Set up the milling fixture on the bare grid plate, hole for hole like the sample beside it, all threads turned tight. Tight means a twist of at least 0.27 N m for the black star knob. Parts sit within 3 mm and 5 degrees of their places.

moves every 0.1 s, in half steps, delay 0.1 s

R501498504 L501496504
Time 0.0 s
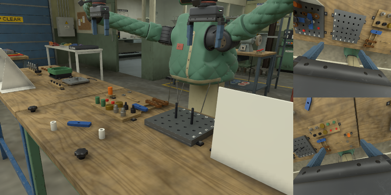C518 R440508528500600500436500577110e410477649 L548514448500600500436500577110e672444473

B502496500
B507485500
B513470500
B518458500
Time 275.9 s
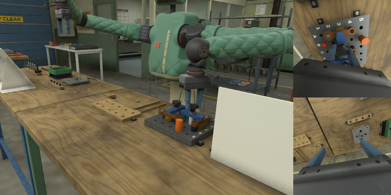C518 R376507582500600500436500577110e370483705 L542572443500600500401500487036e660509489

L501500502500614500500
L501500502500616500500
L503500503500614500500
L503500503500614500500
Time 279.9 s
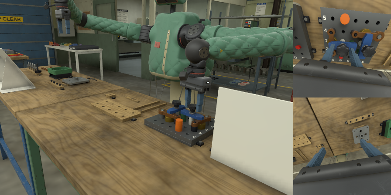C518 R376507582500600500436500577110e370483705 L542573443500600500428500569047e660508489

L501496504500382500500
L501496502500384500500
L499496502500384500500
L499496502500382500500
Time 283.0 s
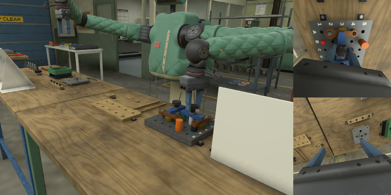C518 R376507582500600500436500577110e370483705 L542573443500600501404500471036e660508489

L503496505500618500500
L503496505500616500500
L503496505500618500500
L503496505500618500500
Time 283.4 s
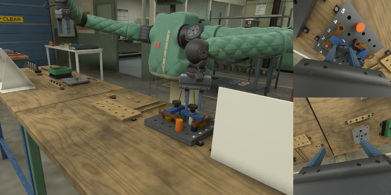C518 R376507582500600500436500577110e370483705 L542573443501600500414500552036e660508489

L503496503500616500500
L503496503500618500500
L503496503500620500500
L505496504500618500500
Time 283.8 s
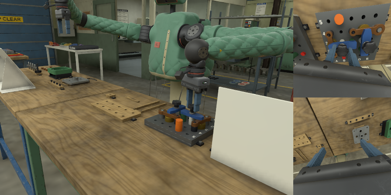C518 R376507582500600500436500577110e370483705 L542573443500600500480500598036e660508489

L505496504500618500500
L505496504500618500500
L505496504500618500500
L503496503501618498500
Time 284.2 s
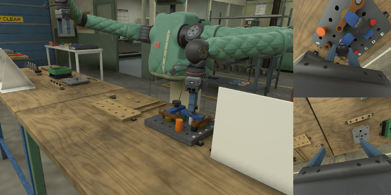C518 R376507582500600500436500577110e370483705 L542573443500600500559500581036e660507489

L504496501501618498500
L504496501500618500500
L504496501500616500500
L504496501500616500500
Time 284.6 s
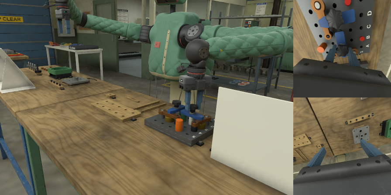C518 R376507582500600500436500577110e370483705 L542573443500600500599500511036e660507489

L504496501498616499500
L504496501498616499500
L504496501498616499511
L502496501498592499500
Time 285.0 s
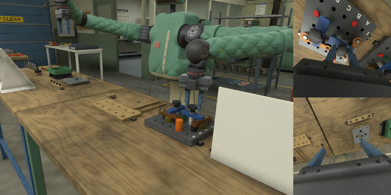C518 R376507582500600500436500577110e370483705 L542573443499600500576500436036e660507489

L501496502498566499500
L501498502500516500500
L501498504500468500500
L501496502500422500500
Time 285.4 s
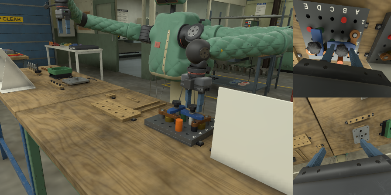C518 R376507582500600500436500577110e370483705 L543573443500600500564500423047e660507489

L499496504500398500500
L501496502500384500500
L501496502500384500500
L501496502500382500500
